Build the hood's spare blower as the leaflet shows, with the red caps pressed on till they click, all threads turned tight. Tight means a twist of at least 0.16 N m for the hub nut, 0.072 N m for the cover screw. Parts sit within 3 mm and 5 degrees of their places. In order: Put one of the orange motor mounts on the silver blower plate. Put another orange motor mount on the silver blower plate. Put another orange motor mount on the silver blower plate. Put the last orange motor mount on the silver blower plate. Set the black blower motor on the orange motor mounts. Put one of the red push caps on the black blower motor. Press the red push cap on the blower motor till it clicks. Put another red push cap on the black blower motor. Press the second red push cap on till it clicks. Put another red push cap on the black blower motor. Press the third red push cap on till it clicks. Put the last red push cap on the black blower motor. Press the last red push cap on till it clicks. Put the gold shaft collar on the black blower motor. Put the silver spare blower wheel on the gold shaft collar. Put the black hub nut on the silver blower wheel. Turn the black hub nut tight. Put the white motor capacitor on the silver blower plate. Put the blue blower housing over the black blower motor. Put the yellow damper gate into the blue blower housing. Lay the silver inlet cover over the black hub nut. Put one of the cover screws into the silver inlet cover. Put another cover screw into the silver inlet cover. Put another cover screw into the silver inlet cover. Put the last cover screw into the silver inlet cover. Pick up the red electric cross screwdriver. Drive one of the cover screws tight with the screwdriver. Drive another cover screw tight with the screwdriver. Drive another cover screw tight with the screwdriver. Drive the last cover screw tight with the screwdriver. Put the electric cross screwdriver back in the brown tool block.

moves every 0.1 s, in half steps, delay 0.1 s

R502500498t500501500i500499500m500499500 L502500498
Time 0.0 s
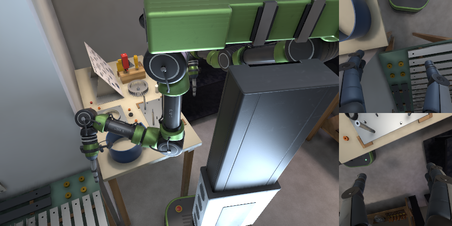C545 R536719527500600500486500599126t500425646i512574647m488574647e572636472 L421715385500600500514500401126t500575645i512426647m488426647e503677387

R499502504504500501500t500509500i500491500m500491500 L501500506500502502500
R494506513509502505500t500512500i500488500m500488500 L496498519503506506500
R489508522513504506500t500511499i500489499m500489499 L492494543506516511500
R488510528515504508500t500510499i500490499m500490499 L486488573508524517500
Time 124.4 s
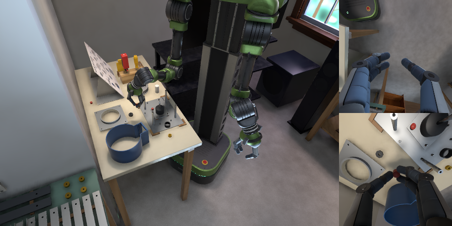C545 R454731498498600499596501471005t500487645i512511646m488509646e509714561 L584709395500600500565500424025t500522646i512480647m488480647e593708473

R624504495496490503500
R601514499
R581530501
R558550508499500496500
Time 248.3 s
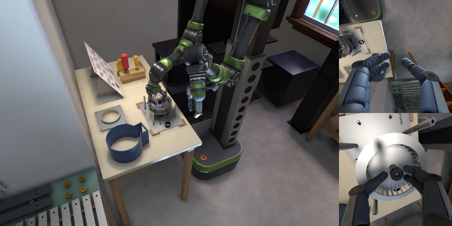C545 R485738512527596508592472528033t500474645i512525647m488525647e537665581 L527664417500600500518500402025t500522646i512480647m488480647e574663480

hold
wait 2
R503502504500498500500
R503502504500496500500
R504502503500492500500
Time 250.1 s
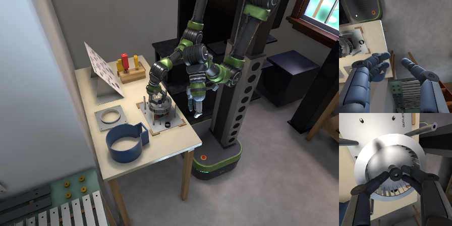C545 R485738513526596510590472534025t500478645i512520647m488520647e538665581 L527664417500600500518500402025t500522646i512480647m488480647e574663480

Rt500502499i500498499m500498499
Rt500507498i500495498m500495498
Rt500512496i500492497m500492497
R500502502500502500500t500513495i500490496m500491496
R501502504500514500500t500513496m500490497
R501500504500532500500t500512496i500490496
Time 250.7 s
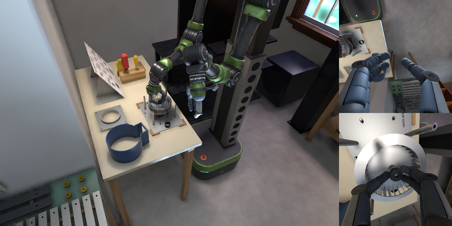C545 R485738513527596510590472534021t500480644i512518647m488518646e538665581 L527664417500600500518500402025t500522646i512480647m488480647e574663480

R501500506500564500500m500490497
R501500508500594500500
R501500510500622500500
R503500510500640500500
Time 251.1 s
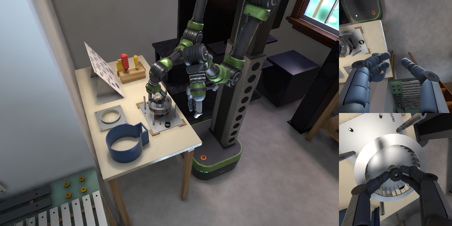C545 R485738513529596500596471501020t500480645i512517646m488518647e538665581 L527664417500600500518500402025t500522646i512480647m488480647e574663480

R503500510500650500500
R505500509502654500500
R505500509502654500500
R507500507502654500500
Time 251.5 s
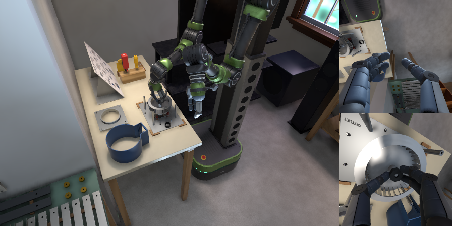C545 R486738513520596479568471432020t500480645i512517646m488518647e538665581 L527664417500600500518500402025t500522646i512480647m488480647e574663480

R507500505502654500500
R509500505502654500500
R508500503502654500500
R508500503502654500500
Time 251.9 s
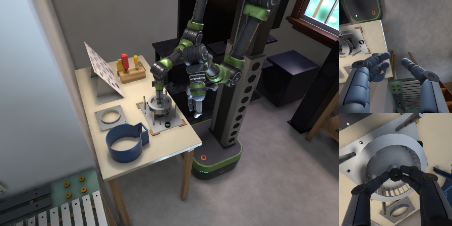C545 R486738513498596471495471404020t500480645i512517646m488518647e537665581 L527664417500600500518500402025t500522646i512480647m488480647e574663480

R508500501500654500500
R506500499500654500500
R506500499500654500500
R506500497500654498500
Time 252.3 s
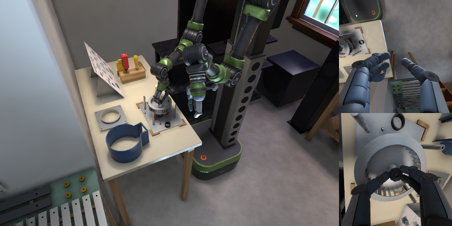C545 R486738513477596482426471439020t500480645i512517646m488518647e537665581 L527664417500600500518500402025t500522646i512480647m488480647e574663480

R504500497500654498500
R501500496500654498500
R501500496500654500500
R499500496500654500500
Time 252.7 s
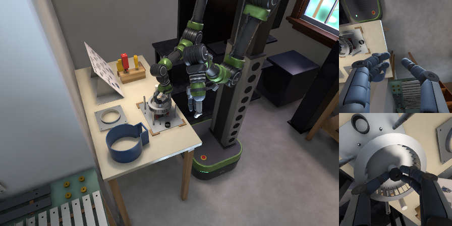C545 R486738513472596505405471514020t500480645i512517646m488518647e537665581 L527664417500600500518500402025t500522646i512480647m488480647e574663480

R500500498498654500500
R498500498498654500500
R496500501498654500500
R496500501500654500500
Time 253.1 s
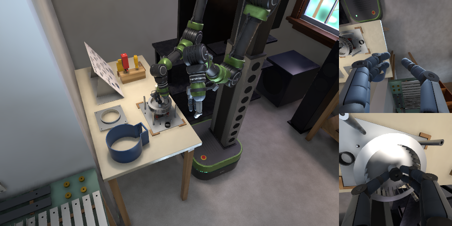C545 R486738512484596524447471579020t500480645i512517646m488518647e537665581 L527664416500600500518500402025t500522646i512480647m488480647e574663480

R496500503500648502500
R496500503500638502500
R496500503498610502500
R498500502498578502500
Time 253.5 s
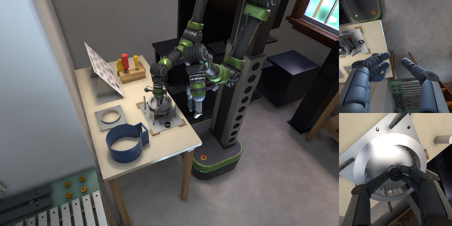C545 R486738512506596528519471594020t500480645i512517646m488517647e537665581 L527664416500600500518500402025t500522646i512480647m488480647e574663480

R498500502500546502500
R500500502
hold
hold
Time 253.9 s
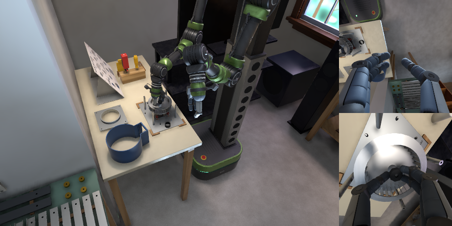C545 R486738512513596525543472586020t500480645i512517646m488517647e538665581 L527664417500600500518500402025t500522646i512480647m488480647e574663480

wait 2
Rt500506498i500495498m500495498
Rt500501500i500499500m500499500
Rt500499500i500501500m500501500
Rt500497500i500503500m500503500
Rt500496500i500504500m500504500
hold
Rt500499500
Ri500503500m500503500
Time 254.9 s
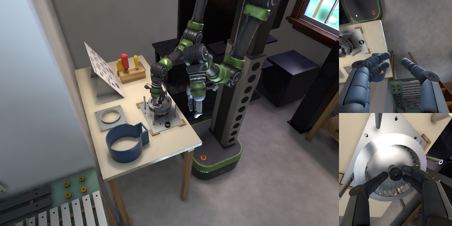C545 R486738512513596526544471585030t500475645i512522647m488523647e537665581 L527664417500600500518500402025t500522646i512480647m488480647e574663480

R501502504498494500500
R503500504496482503500t500499501
R503500504492462503500
R504500503490444503500
R504502503486430502500
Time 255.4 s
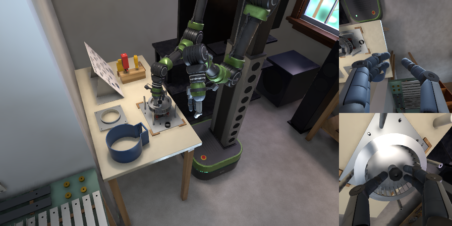C545 R486738512509596525534474590033t500474646i512525647m488525647e538665582 L527664417500600500518500402025t500522646i512480647m488480647e574663480

R506502503486422502500
R504500503484418500500
R504500503484418500500
R503500504483418496500
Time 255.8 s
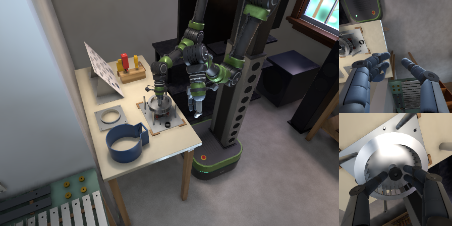C545 R486738512499598520494480598034t500474646i512525647m488525647e540666585 L527664417500600500518500402025t500522646i512480647m488480647e574663480

R503500504483418496500
R503500504485416494500
R501500504487416492500
R501502504487416490500
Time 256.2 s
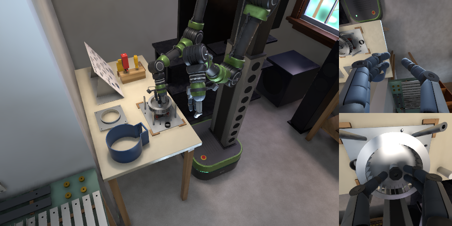C545 R486738513494599510452489587034t500474646i512525647m488525647e539666586 L527664417500600500518500402025t500522646i512480647m488480647e574663480

R499500504488418489500
R501500504488424489500
R500500502493438491500
R502500502495454493500
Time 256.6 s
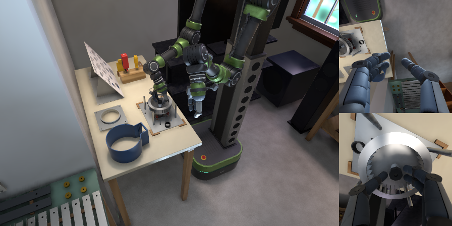C545 R486738513497600502419497558034t500474646i512525647m488525647e534665583 L527664417500600500518500402025t500522646i512480647m488480647e574663480

hold
hold
hold
R500502502
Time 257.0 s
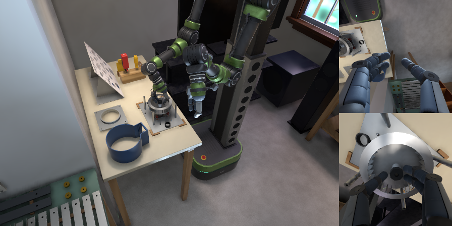C545 R486738513500600500411500545034t500474646i512525647m488525647e531663580 L527664417500600500518500402025t500522646i512480647m488480647e574663480

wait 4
R500500500
R500500500500498500500
hold
hold
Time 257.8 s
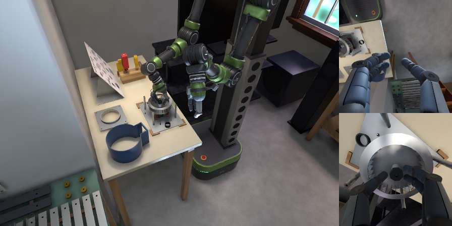C545 R486738513500600500411500545034t500474646i512525647m488525647e531663580 L527664417500600500518500402025t500522646i512480647m488480647e574663480

R500502502
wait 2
Rt500505500i500495500m500495500
Rt500506500m500494500
Rt500506500i500495500m500494500
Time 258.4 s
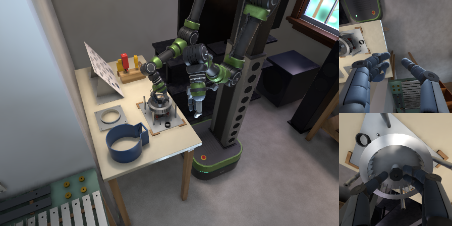C545 R486738513500600500410500545029t500477646i512522647m488523647e530663580 L527664417500600500518500402025t500522646i512480647m488480647e574663480

Rt500506500i500494500m500494500
Rt500501500i500495500m500499500
Rt500502499i500499500m500497499
Rt500510496i500494498m500491497
Rt500518493i500488495m500486495
R502502502500502500500t500520491i500486494m500484494
R500500502500514500500t500519492
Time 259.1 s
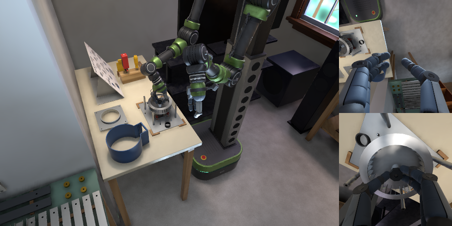C545 R486738513500600500410500545020t500481645i512518647m488519647e530663580 L527664417500600500518500402025t500522646i512480647m488480647e574663480

R500500502500526500500t500516494i500489496m500486495
R500500502498542500500t500515494m500487495
R500500502498554500500
R500500502498564500500
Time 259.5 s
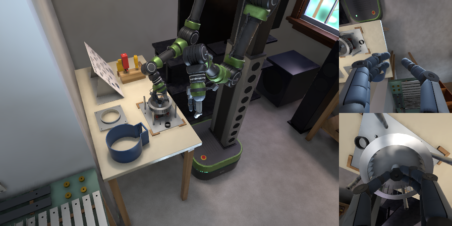C545 R486738512500600501416500554019t500482645i512517646m488518647e532663581 L527664417500600500518500402025t500522646i512480647m488480647e574663480

R500500502500568500500
R500500502500568500500
R500500500500568500500
R500500502498568500500
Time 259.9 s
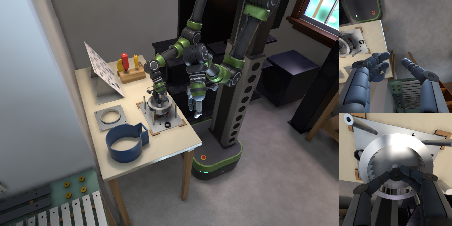C545 R486738512500600501440500580019t500482645i512517646m488518647e536666586 L527664417500600500518500402025t500522646i512480647m488480647e574663480

R500500502498568500500
R500500502498568500500
R500500502500568502500
R500500502500568502500
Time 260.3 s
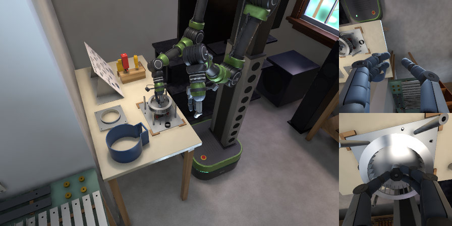C545 R486738512500600500473500596019t500482645i512517646m488518647e541667590 L527664417500600500518500402025t500522646i512480647m488480647e574663480

R502500502500568500500t500516494i500488496m500486495
R502500502498568500500t500518493i500487495m500484495
R502500502498566500500t500520491i500485494m500483493
R502500502498560500500t500521491i500484494m500482493
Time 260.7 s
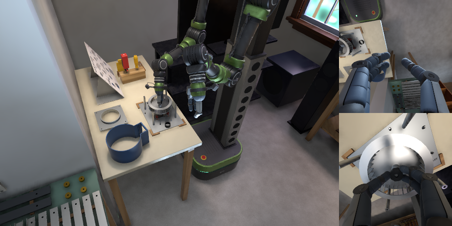C545 R486738512500600501509499600019t500482645i512517646m488518647e545668593 L527664417500600500518500402025t500522646i512480647m488480647e574663480

R502500502500550500500
R502500500500534500500
R502500502500520500500
R502500502
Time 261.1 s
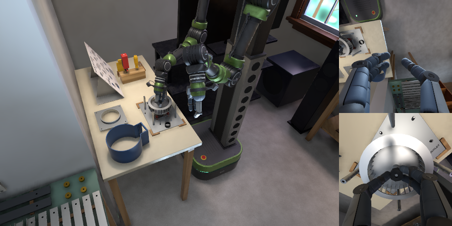C545 R485738512500600500536500593018t500482645i512517646m488518647e547668594 L527664417500600500518500402025t500522646i512480647m488480647e574663480

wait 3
Rt500511496i500492497m500491497
Rt500499500i500499500m500499500
Rt500498500i500501500m500501500
Rt500498500i500503500m500502500
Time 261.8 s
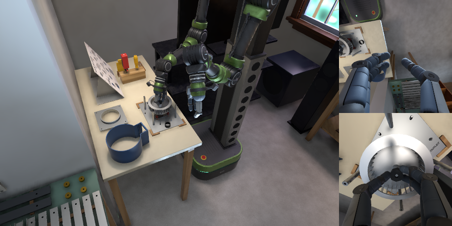C545 R485738512500600500539500592020t500481645i512517646m488519647e547669594 L527664417500600500518500402025t500522646i512480647m488480647e574663480

Rt500497500i500504500m500503500
Rt500493500i500509500m500507500
Rt500492500i500510500
Ri500507500
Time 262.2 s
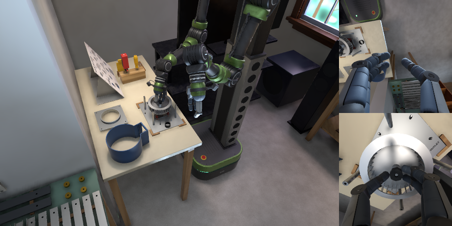C545 R486738512500600500540500592029t500477645i512522647m488523647e547669594 L527664417500600500518500402025t500522646i512480647m488480647e574663480

Ri500502500
hold
hold
hold
R502490502 L498506514500502500500t500507500i500492500m500492500
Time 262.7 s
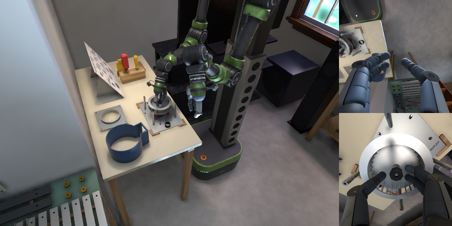C545 R486738512500600500540500592040t500471645i512528647m488528647e547669594 L527664417500600500518500402025t500522646i512480647m488480647e574663480

R503476504 L494514529500506500500t500509500i500490500m500490500
R503460504 L484526559500514500500m500492500
R501450506 L477540586500522500500
R498446516 L468550609500528500500
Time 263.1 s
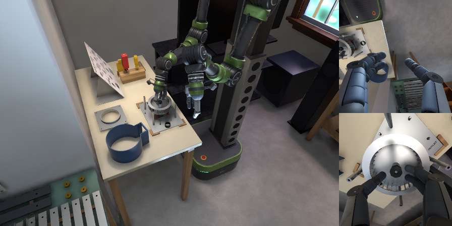C545 R486734512500600500540500592040t500471645i512528647m488528647e547669595 L526667421500600500514500401042t500530646i512471647m488471647e575664482

R494448533 L464558624500530500500
R486464564500498500500 L463560630500532500500
R478482594 L462562634500532502500
R472498621 L462564634500534502500
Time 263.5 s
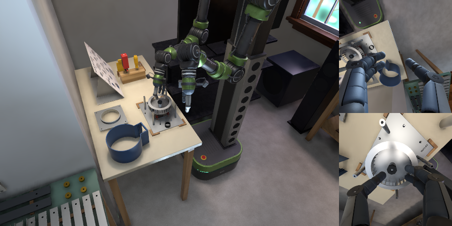C545 R484726518500600500540500592040t500471645i512528647m488528647e549669597 L520675440500600500498500400043t500531646i512470647m488470647e582667492

R470504635500496500500 L462564634500534502500
R469508641 L461564632500534500500
R469508643500496502500 L463564632500532500500
R469510641500496502500 L463564632502532500500
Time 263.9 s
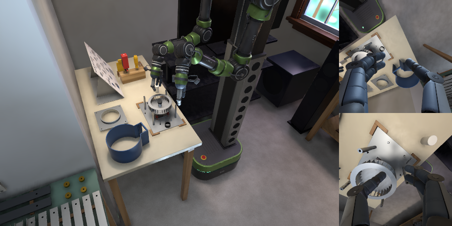C545 R479727539500600500538500592040t500471645i512528647m488528647e555669605 L513685461500600499479499402043t500531646i512470647m488470647e590669500

R469510641 L461564632502534502500
R469508641502496500500 L461564632502534502500
R469508643502496500500 L461564632502534502500
R469508643502496500500 L461562632502532502500
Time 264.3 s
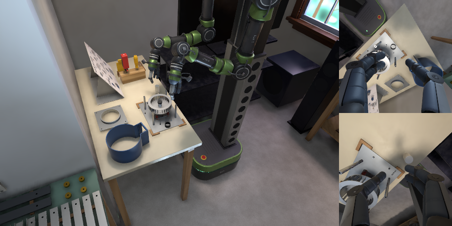C545 R474728561500600499536501593040t500471645i512528647m488528647e562669607 L507695481500600499462499407043t500531646i512470647m488470647e595669503

R469508643502496500500 L461562632502532500500
R469510643502496500500 L461562630500534500500
R469508641 L461564630500534500500
R467508644500496500500 L461564630500534502500
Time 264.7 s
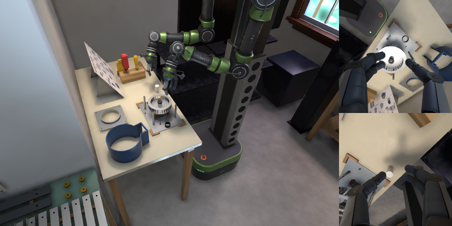C545 R469729583500600500534500594040t500471645i512528647m488528647e561669605 L500704502500600499446499416043t500531646i512470647m488470647e593669504

R469508641500496500500 L461564632502534502500
R470508635 L461562632502532502500
R474508625502496500500 L461562632502532500500
R479506598 L461562630502532500500
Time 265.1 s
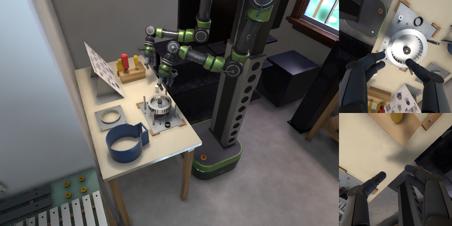C545 R463730605500600499532501595040t500471645i512528647m488528647e555669604 L494714523500600499432499427043t500531646i512470647m488470647e588669507

R485504571 L463562630502534500500
R493502539 L463564630502534502500
L463562630502534502500
L463562630500534502500
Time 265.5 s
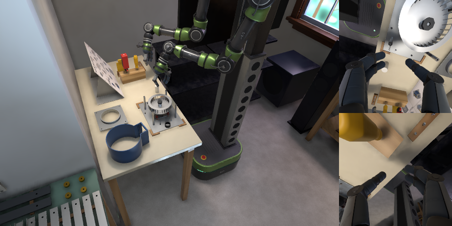C545 R461731617500600500531500595040t500471645i512528647m488528647e548669606 L487724543500600499420500440043t500531646i512470647m488470647e579667513

L465562628500532502500
L467568615500530502500
L473570599502524500500
L483566565502516500500
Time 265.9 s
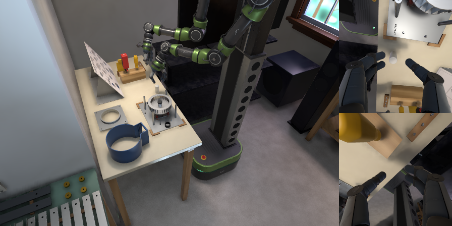C545 R461731617500600500531500595040t500471645i512528647m488528647e548669606 L481734563499600499411499455043t500531646i512470647m488470647e569662523

L491554536
L500536514502504502500
hold
hold
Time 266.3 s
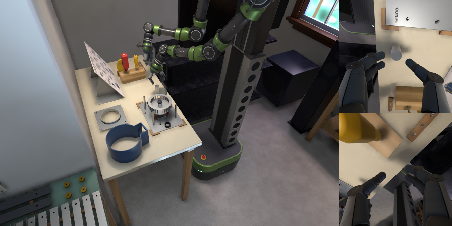C545 R461731617500600500531500595040t500471645i512528647m488528647e548669606 L479742570500600499408499460043t500531646i512470647m488470647e562657530

L502502498
hold
hold
hold
hold
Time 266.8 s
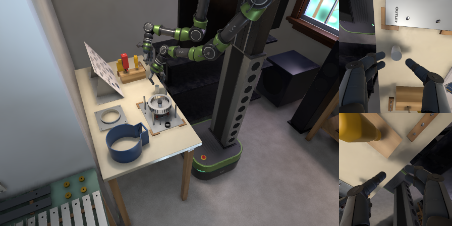C545 R461731617500600500531500595040t500471645i512528647m488528647e548669606 L479743570499600500408499460043t500531646i512470647m488470647e562657530

R504500497
hold
hold
hold
L500514500
